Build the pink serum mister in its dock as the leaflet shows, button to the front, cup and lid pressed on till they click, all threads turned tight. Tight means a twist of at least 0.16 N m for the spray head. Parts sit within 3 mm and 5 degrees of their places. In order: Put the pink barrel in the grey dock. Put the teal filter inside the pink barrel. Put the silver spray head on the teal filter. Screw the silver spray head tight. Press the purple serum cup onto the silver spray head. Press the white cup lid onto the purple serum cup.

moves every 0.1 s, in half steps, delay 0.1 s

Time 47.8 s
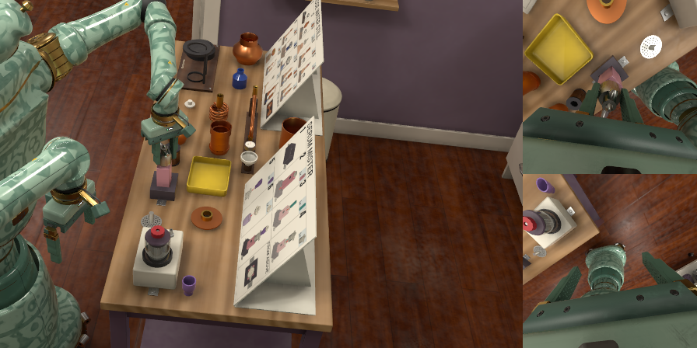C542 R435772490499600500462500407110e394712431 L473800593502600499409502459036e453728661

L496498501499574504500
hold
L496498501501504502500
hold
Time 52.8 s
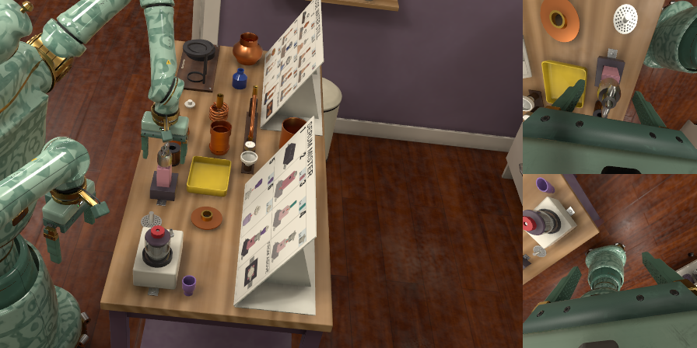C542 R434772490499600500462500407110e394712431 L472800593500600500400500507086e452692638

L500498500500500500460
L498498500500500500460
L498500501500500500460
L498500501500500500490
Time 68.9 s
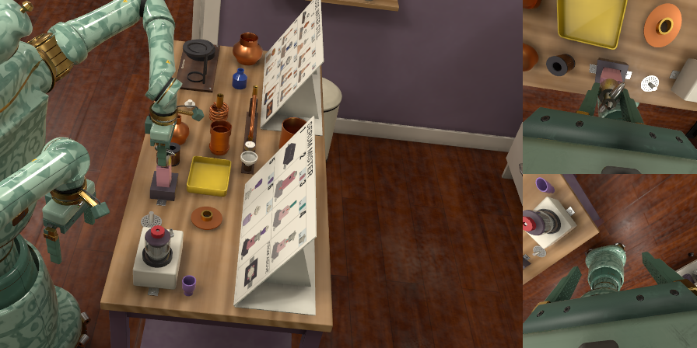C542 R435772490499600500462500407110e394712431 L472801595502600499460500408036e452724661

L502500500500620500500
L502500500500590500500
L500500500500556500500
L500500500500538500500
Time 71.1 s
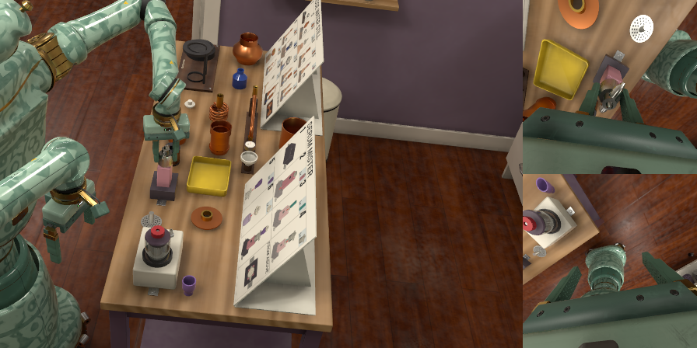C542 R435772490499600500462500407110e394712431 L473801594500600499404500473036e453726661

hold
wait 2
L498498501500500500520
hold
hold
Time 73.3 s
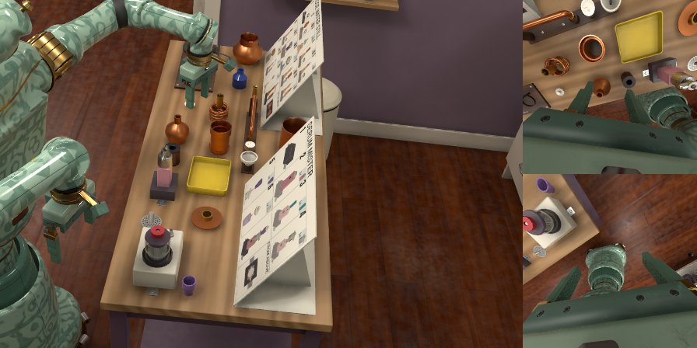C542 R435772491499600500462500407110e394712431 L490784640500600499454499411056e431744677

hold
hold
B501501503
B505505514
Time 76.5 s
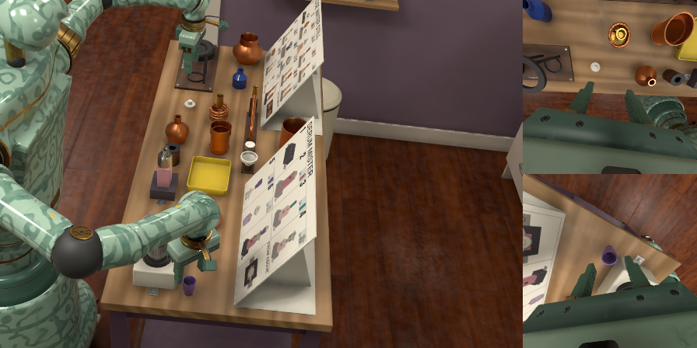C542 R494813507494600506421500438052e446739455 L482784678500600500479500402056e414744699

R499544504
R500554502
R498548501
R498528500
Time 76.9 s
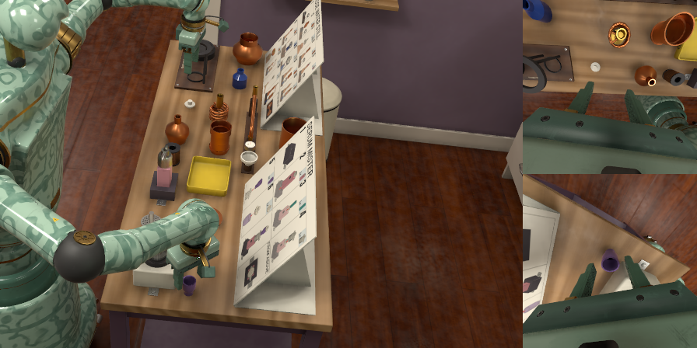C542 R494821507495600507421500439052e447744456 L482784678500600500479500402056e414744699

hold
hold
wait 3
R500498502
hold
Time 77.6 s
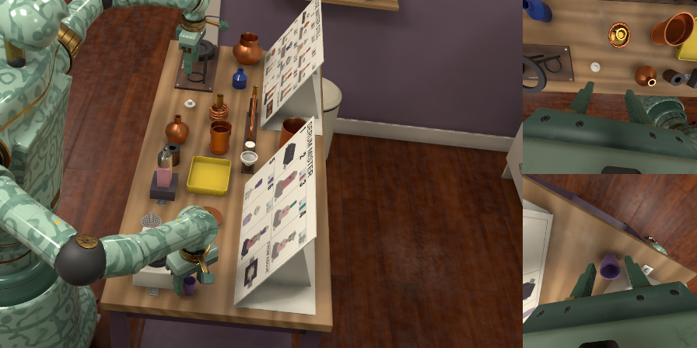C542 R493824507495600507421500439052e447745456 L482784678500600500479500402056e414744699

hold
hold
R498498500500500500460
R498498500500500500460
R500498500500500500460
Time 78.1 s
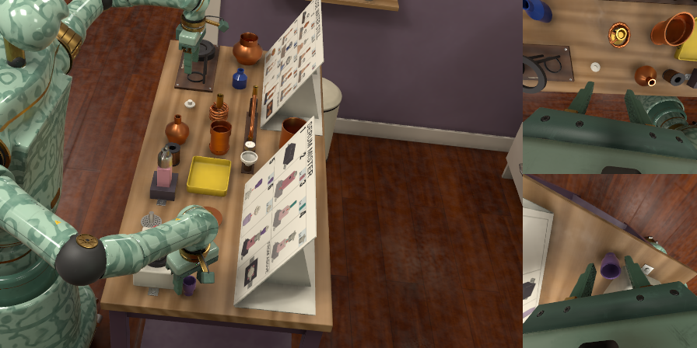C542 R493823508495600507421500439031e447745456 L482784678500600500479500402056e414744699

R500500500500500500490
R503486503500500500490
R511460507500500500490
R520442529
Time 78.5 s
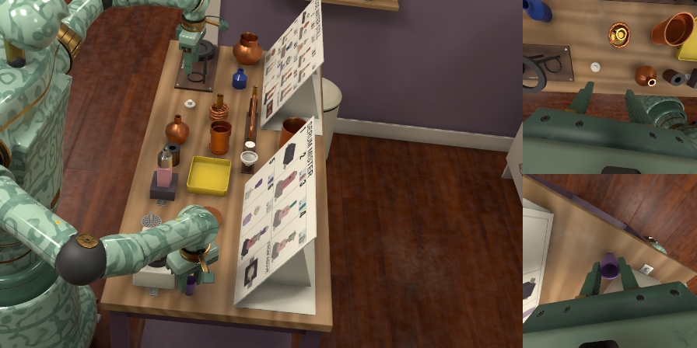C542 R495820508495600507421500439031e447743457 L482784678500600500479500402056e414744699

R524442565
R516448592
R497450602
R476450601500502500500
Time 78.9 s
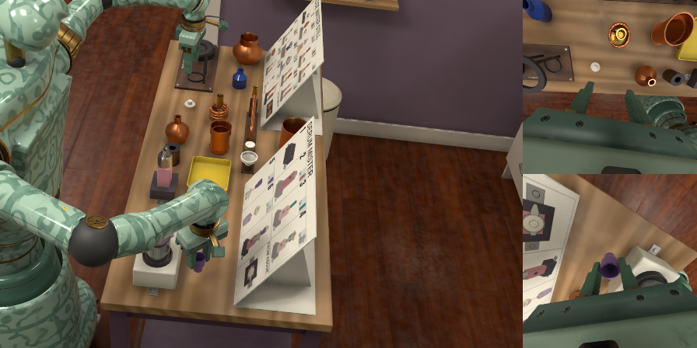C542 R498809525495600506421500439031e454738468 L482784679500600500479500402056e414744699

R464448601502506500500
R460450600502510500500
R457450599502512500500
R455452598500512500500
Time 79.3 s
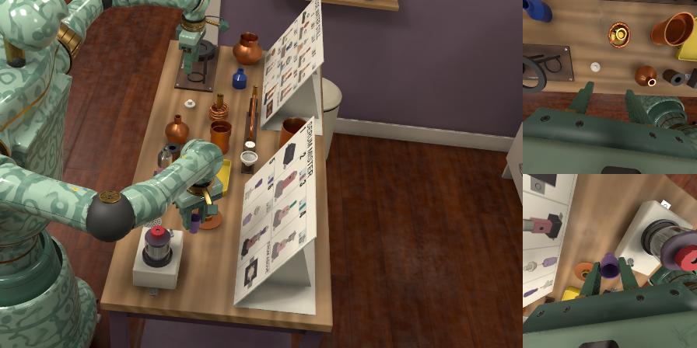C542 R490798545495600507417500444031e458733479 L482784678500600500479500402056e414744699

R455452596500512500500
R455452598500514500500
R457452599502514500500
R459456599502516500500
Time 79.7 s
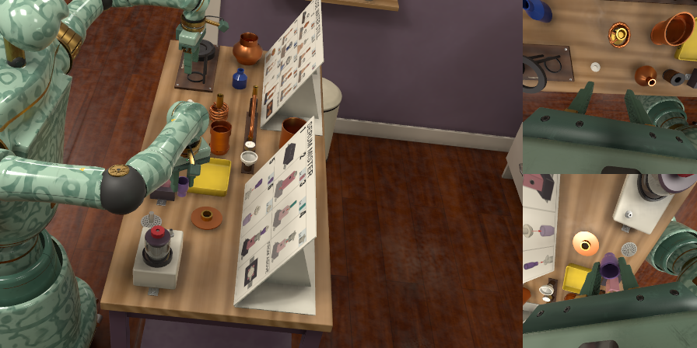C542 R482790563496600507413500451031e461728494 L482784678500600500479500402056e414744699

R460458602502516500500
R460464602500518500500
R458472601500522500500
R465482578502518499500e492502570
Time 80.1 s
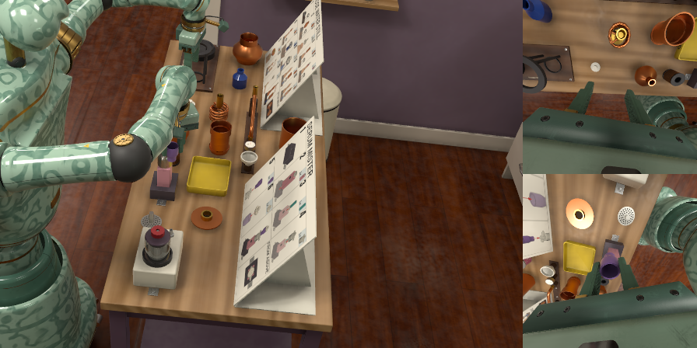C542 R473781587497600507406499465031e460724512 L482784679500600500479500402056e414744699

R480492541502510499500
hold
hold
R500500498
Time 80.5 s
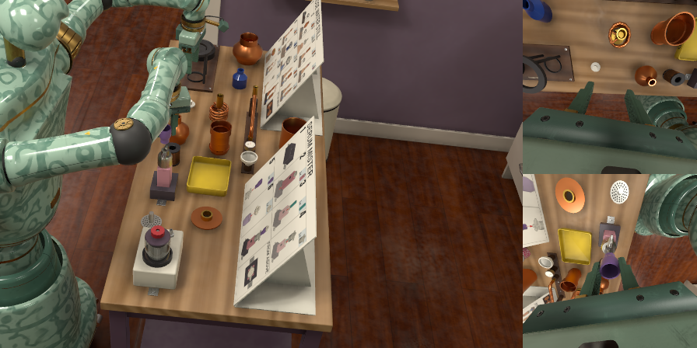C542 R471780592498600508405500469031e460725517 L482784678500600500479500402056e414744699

hold
hold
R500504500
R500508500
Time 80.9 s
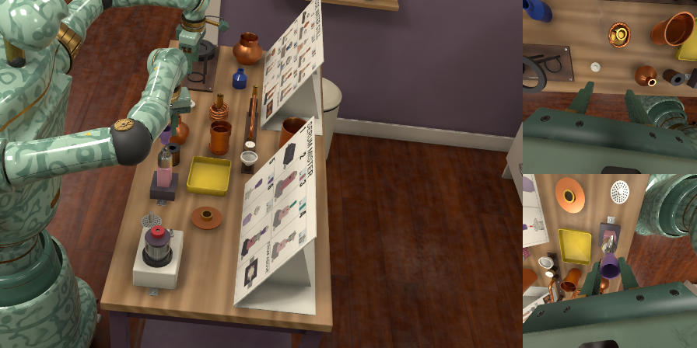C542 R471780592498600508405500469031e460725517 L482784679500600500479500402056e414744699

R500512500
R500512500
R500510500
R500510500
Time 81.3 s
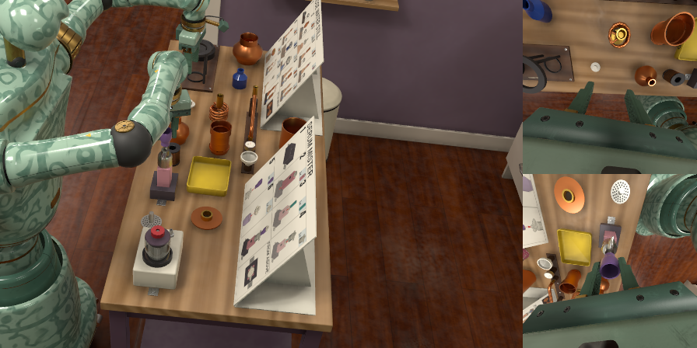C542 R471783593498600508405500469031e460727517 L482784679500600500479500402056e414744699

R500512500
R498512500
R498510500
R500510500
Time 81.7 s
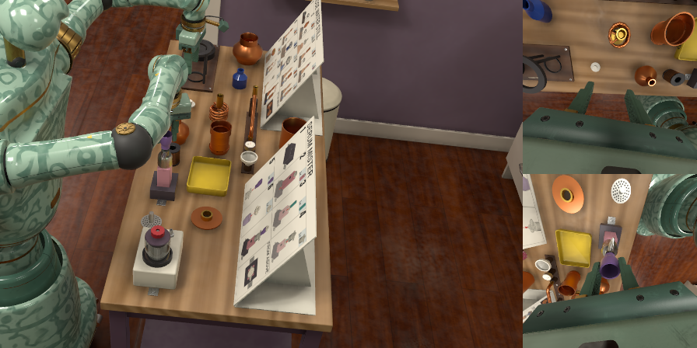C542 R471785593498600508405500469031e460728517 L482784679500600500479500402056e414744699

R500510500
R500512500
R498512500
R498516500
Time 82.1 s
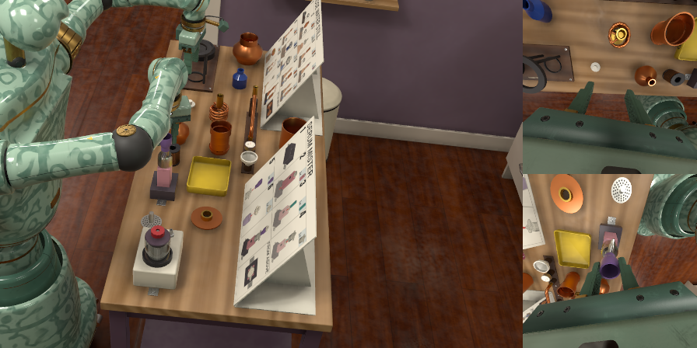C542 R471787593498600508405500469031e460729517 L482784678500600500479500402056e414744699

R500522498
R502500500500500500500
R500498500
hold
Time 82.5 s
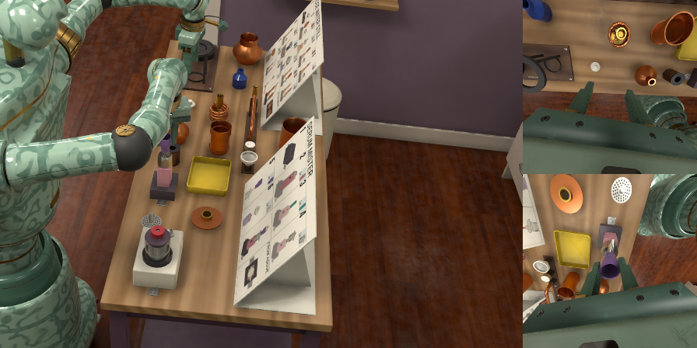C542 R471787593498600508405500469031e460729517 L482784679500600500479500402056e414744699

hold
hold
hold
R500498500500500502521 L498542516500500500480
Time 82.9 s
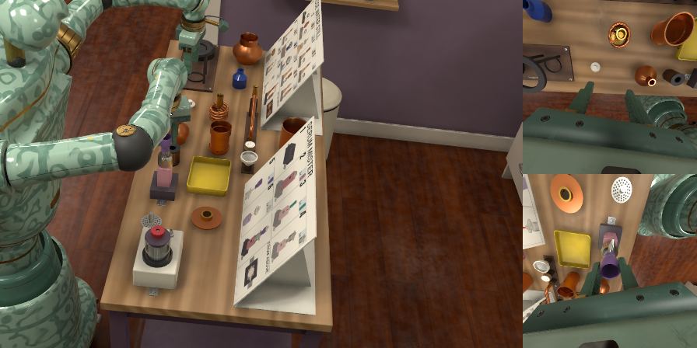C542 R471787593498600508405501469031e460729517 L482784679500600500479500402056e414744699

L499586533
L498608545
R500496500 L498606545
R499470498 L496606542
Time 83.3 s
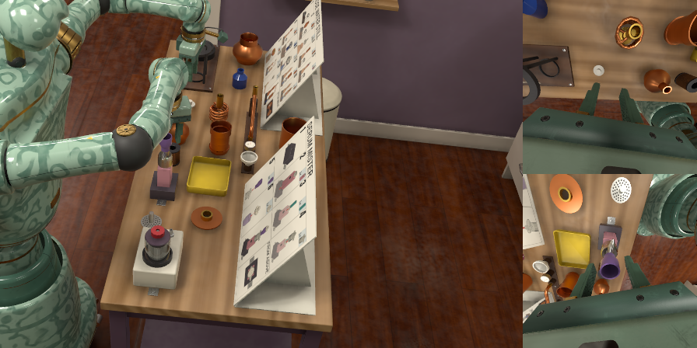C542 R471787593497600508405500469052e460729517 L481804686499600499479499402036e411750699

R498446491 L497600540
R495444460 L498566528
R493460424
R488482393
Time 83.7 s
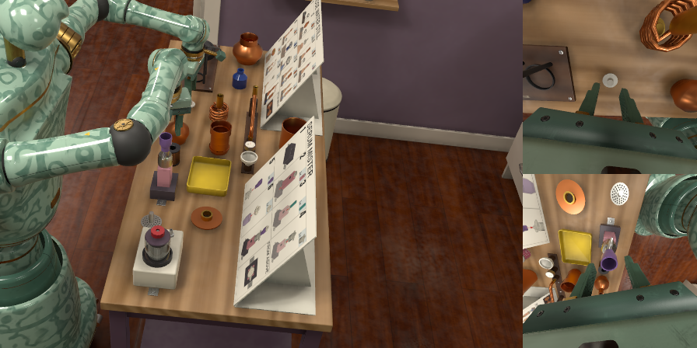C542 R471778588498600508405500469052e460722509 L481818692499600499479499402036e410753699

R481496377
R479504370
R481504370e479508376
R481504370
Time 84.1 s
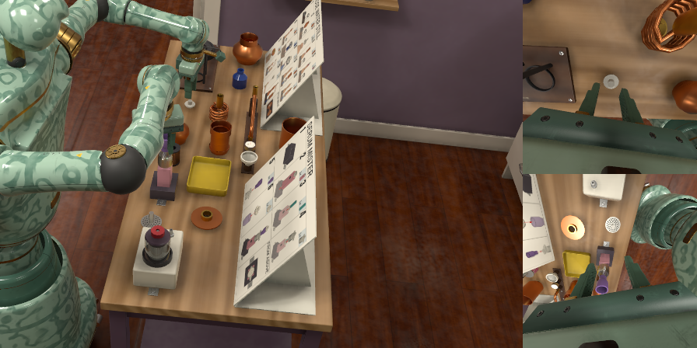C542 R468777563498600509405501469052e458723483 L481818691500600500479500402036e410753698

R481506379
R486504421
R493502470
hold
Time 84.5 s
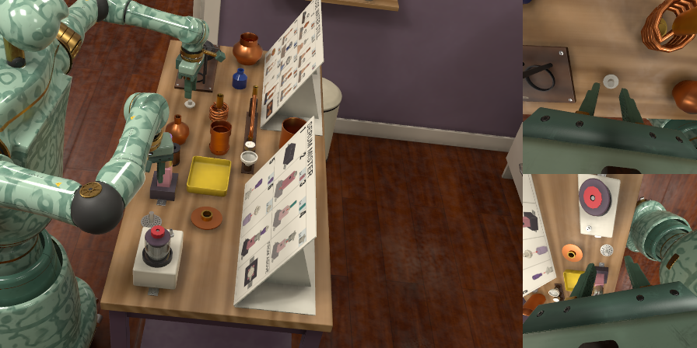C542 R465778543498600509405501469052e452723467 L481817691500600500479500402036e410753698

R500500500
L498502500
L499518498
L500536498
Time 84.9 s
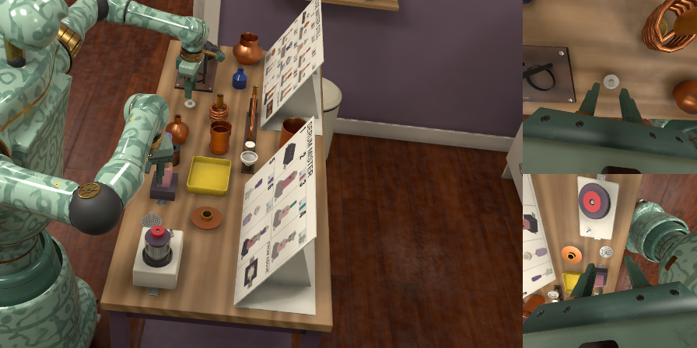C542 R465778543497600508405500469052e452723467 L481818691500600500479500402036e410753698

L502538500
L500530500
L498518500
hold
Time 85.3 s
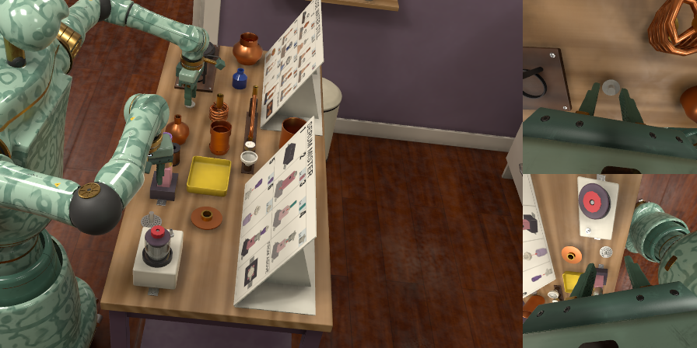C542 R465778543497600508405500469052e452723467 L481826691500600500479500402036e412753698

hold
hold
hold
L500498500500498500464
hold
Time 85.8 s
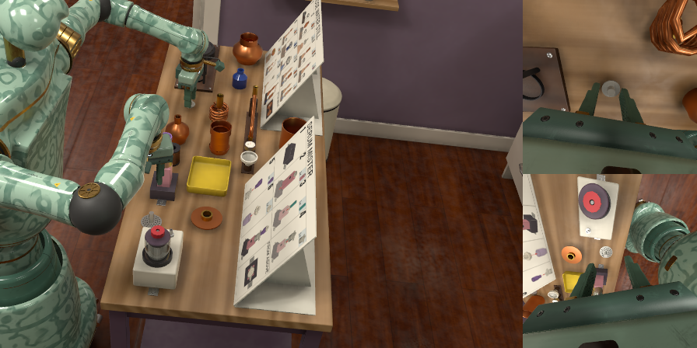C542 R465778543497600508405500469052e452723467 L481826691500600500480500402014e412753698

hold
hold
L499494498
L498468489
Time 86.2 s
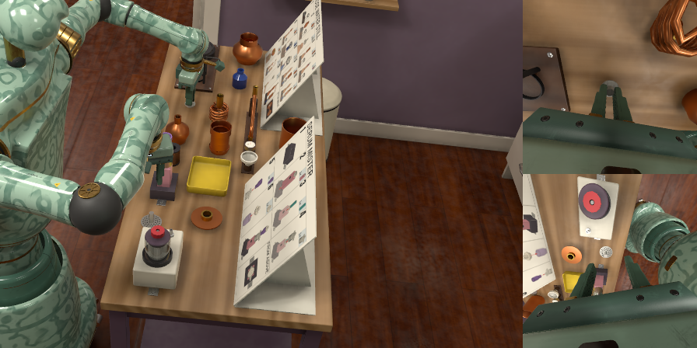C542 R465778543497600508405500469052e452723467 L481825691500600500480500402013e412753698

L498440475500504500500
L495424443500516500500
L491422414500530502500
L489426397500540502500
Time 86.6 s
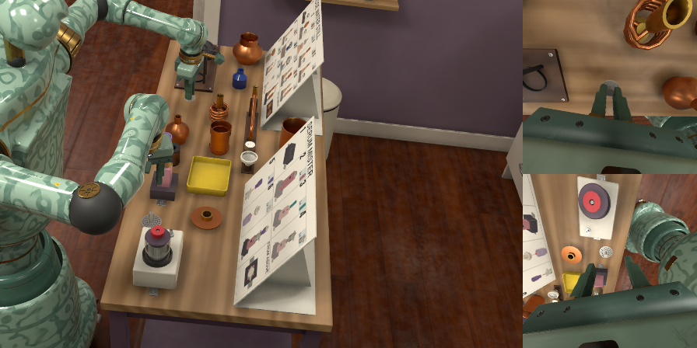C542 R465778543497600508405500469052e452723467 L480810678501600500466500406013e411751699

L490430391500542502500
L491434389500540502500
L489436389498538501500
L487438388498538501500
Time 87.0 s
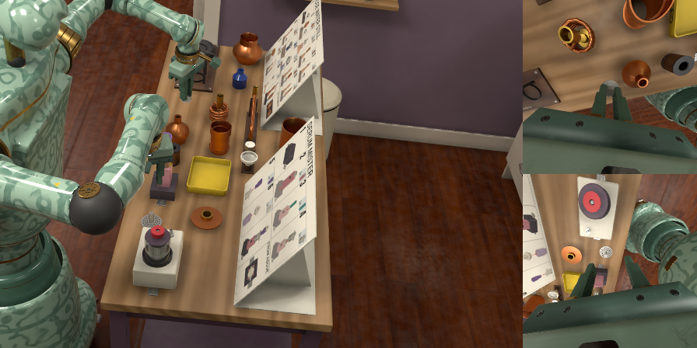C542 R465778543497600508405500469052e452723467 L479798658501600501444501417013e419739698

L487438386498538501500
L485440386498538501500e566400462
L485444386498538501500e567410452
L484448383498538501500
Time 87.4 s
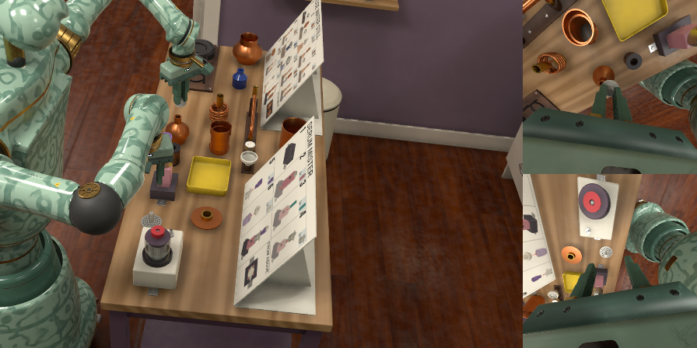C542 R465778543497600508405500469052e452723467 L477784633501600500422501437013e433718691

L482450381498538501500
L482454381498540501500
L483458379498540501500
L485470378498534501500e566454409
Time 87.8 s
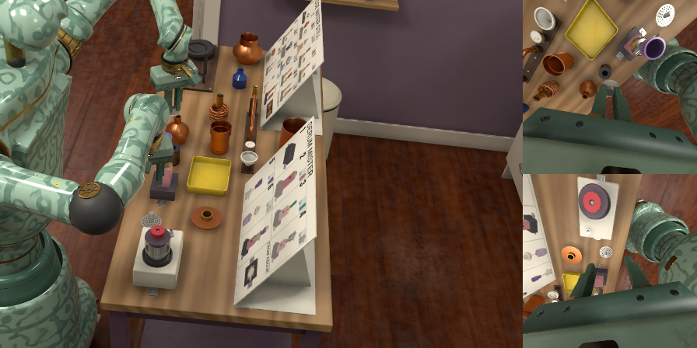C542 R465778543497600508405500469052e452723467 L474775611500600501409501458013e446701674

L486480384498524501500e568486419
L491490424498514501500e549506450
L495496470
hold
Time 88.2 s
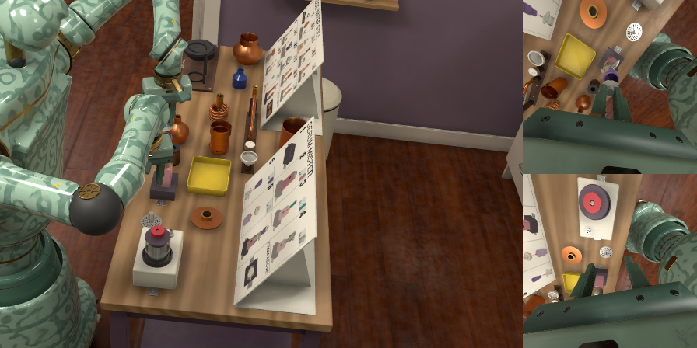C542 R465778543497600508405500469052e452723467 L473772595500600500405500469013e456700662

hold
L500500498
L501504496
L499508496498500500500e508514500
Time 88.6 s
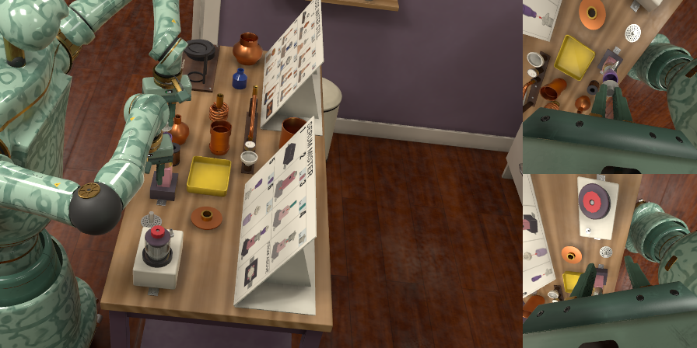C542 R465778543497600508405500469052e452723467 L473773595500600500405500469013e456700662

L499510496e510518502
L501510494e510516500
L501510494e511514498
L499510496
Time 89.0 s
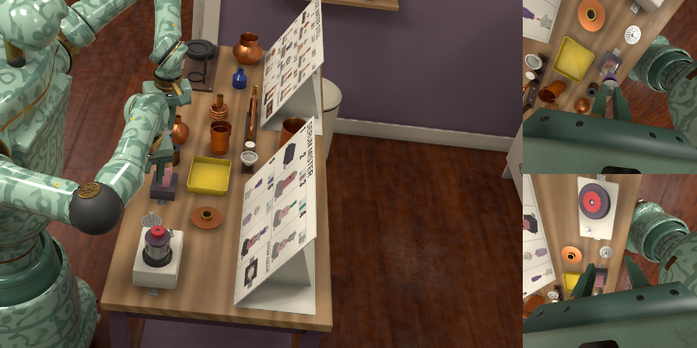C542 R465778543497600508405500469052e452723467 L473775594500600499405500468013e458703662

L498510500
L498510501
L498510500
L498512500
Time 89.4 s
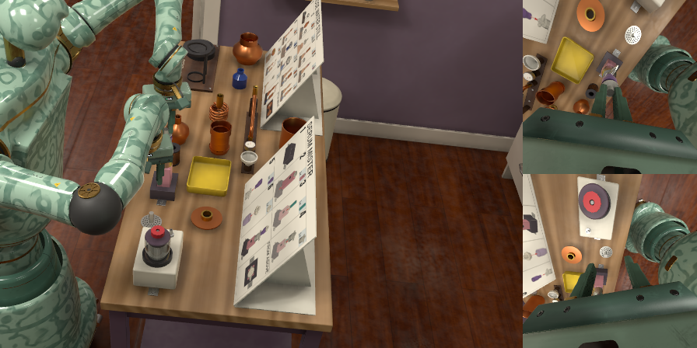C542 R465778543497600508405500469052e452723467 L473778594500600499405500468013e459705662

L500512500
L500510500
L498512500
L498516500
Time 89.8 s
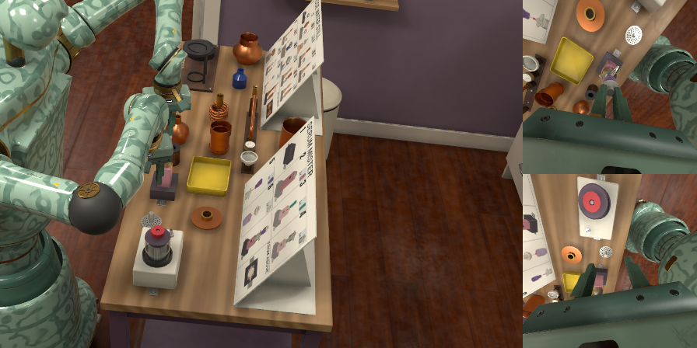C542 R464778543497600508405500469052e452723467 L473779594501600499405500468013e459705662

L500500500
hold
hold
hold
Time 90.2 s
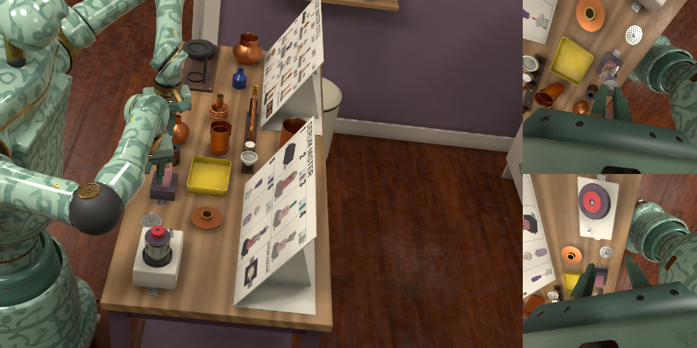C542 R465778543497600508405500469052e452723467 L473779594500600499405500468013e459705662

hold
hold
L498500500500500500533
hold
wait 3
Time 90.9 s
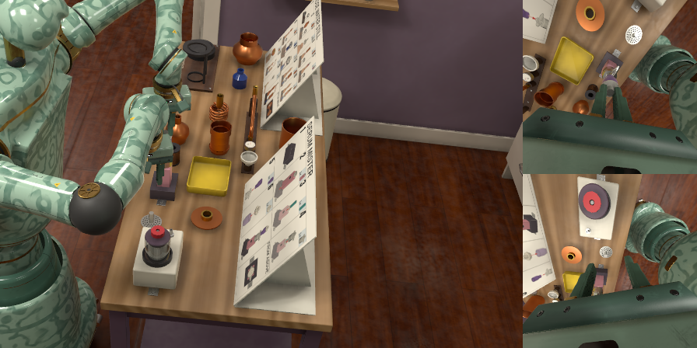C542 R465778543497600508405500469052e452723467 L473779594500600499405500468013e459705662

hold
hold
hold
L500496500
L501478506
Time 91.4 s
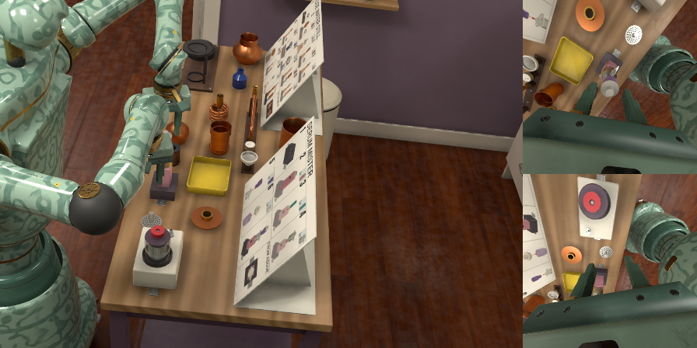C542 R465778543497600508405500469052e452723467 L473779594500600499405500468046e459705662

L503456515
L508454545
L514468581
L519478603500500500500
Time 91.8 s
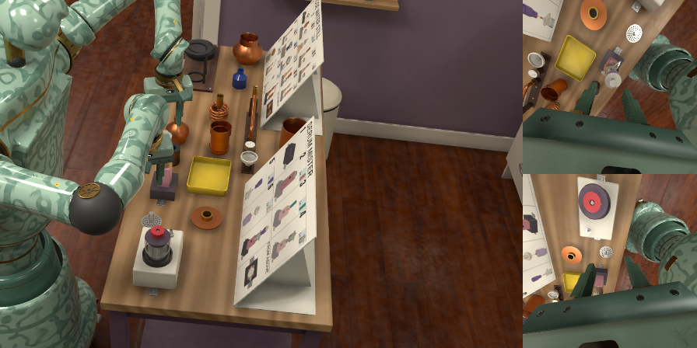C542 R465778543497600508405500469052e452723467 L474771600500600499405500469046e452704670

L520480609e436540580
L518480607e439544570
L518480607502500499500e441548560
L511486575
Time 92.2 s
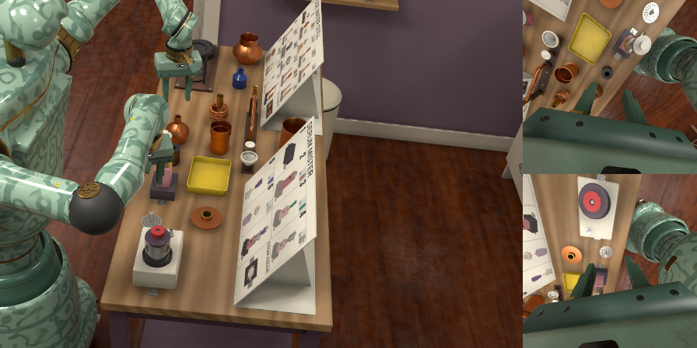C542 R465778543497600508405500469052e452723467 L478767625500600498405500469046e439713686

L504494534
hold
hold
hold
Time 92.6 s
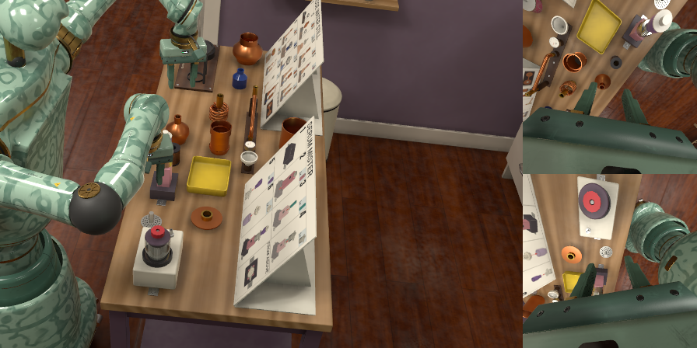C542 R465778543497600508405500469052e452723467 L479766629500600498405500469046e437715688

hold
hold
hold
hold
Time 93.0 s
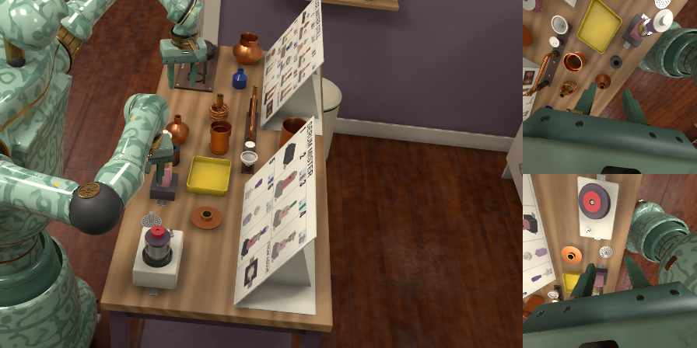C542 R465778543497600508405500469052e452723467 L479766629500600499405500469046e437715688

hold
hold
hold
hold
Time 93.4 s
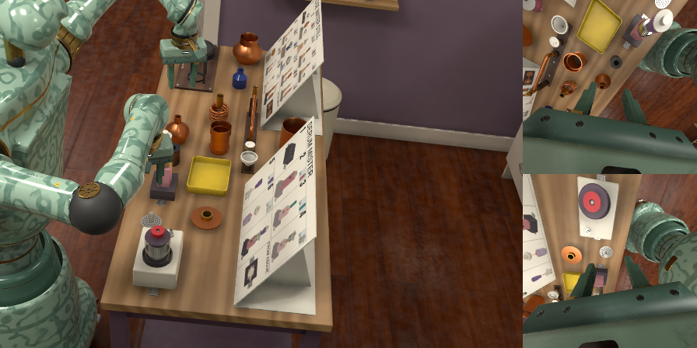C542 R465778543497600508405500469052e452723467 L479766629500600499405500469046e437715687

hold
hold
hold
hold
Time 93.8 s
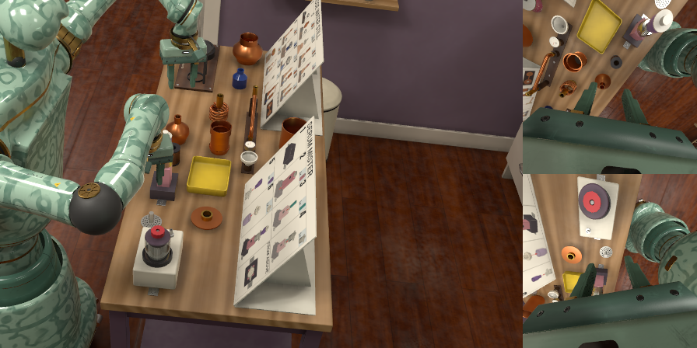C542 R465778543497600508405500469052e452723467 L479766629500600499405500469046e437715687

done
